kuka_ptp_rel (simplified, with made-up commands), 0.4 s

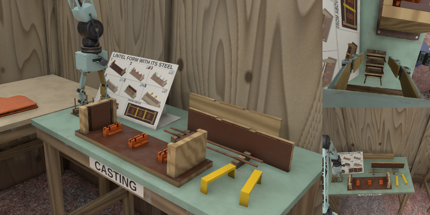R joints 5 35 125 0 20 -95, 634 -54 925, -1 0 -100, -100 0 1, 98. Torso joints 153. Base. Camera -268 -1282 1462, 70 63 -35, 67 -74 2

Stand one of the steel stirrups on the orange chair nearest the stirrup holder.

PTP_REL {A1 -0.06, A2 -0.03, A3 0.12, A4 -0.33, A5 -0.30, A6 0.01}
GRIP(66.3)
